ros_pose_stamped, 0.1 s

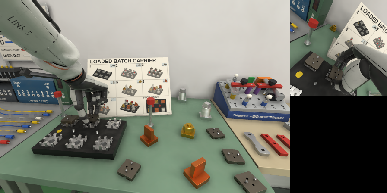R 573 180 891, 0 0 -100, 100 6 0, 45, tips 21 33 177, 34 99 178, 9 99 178, -14 60 80, -31 59 73. Base. Camera 127 -115 1180, 91 13 -40, 14 -99 -1
pose: {position: {x: 0.5727, y: 0.1798, z: 0.8912}, orientation: {x: -0.684, y: -0.729, z: 0.001, w: 0.001}}
gripper: {position: 0.0454}
thumb: {thumb_x: 0.0206, thumb_y: 0.0326, thumb_z: 0.1766}
index: {index_x: 0.0341, index_y: 0.0993, index_z: 0.1783}
middle: {middle_x: 0.0091, middle_y: 0.0994, middle_z: 0.1779}
ring: {ring_x: -0.0141, ring_y: 0.0601, ring_z: 0.0796}
little: {little_x: -0.0310, little_y: 0.0594, little_z: 0.0726}
base: {forward: 0.0000, left: 0.0000, turn_left: 0.000}

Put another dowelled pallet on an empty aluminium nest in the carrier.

pose: {position: {x: 0.5731, y: 0.1804, z: 0.8881}, orientation: {x: -0.691, y: -0.723, z: 0.002, w: 0.001}}
gripper: {position: 0.0309}
thumb: {thumb_x: 0.0229, thumb_y: 0.0513, thumb_z: 0.1724}
index: {index_x: 0.0328, index_y: 0.0894, index_z: 0.1762}
middle: {middle_x: 0.0087, middle_y: 0.0906, middle_z: 0.1754}
ring: {ring_x: -0.0147, ring_y: 0.0608, ring_z: 0.0790}
little: {little_x: -0.0301, little_y: 0.0590, little_z: 0.0733}
base: {forward: 0.0002, left: 0.0000, turn_left: 0.000}
